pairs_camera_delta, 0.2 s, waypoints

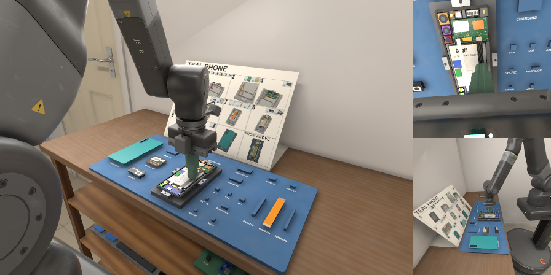R -35 89 588, -1 90 43, 83 25 -50, 0. Camera 384, 1 -90 -43

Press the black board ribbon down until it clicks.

position x=-1 y=+1 z=+1 rotation rx=+0.0 ry=+0.1 rz=+0.0
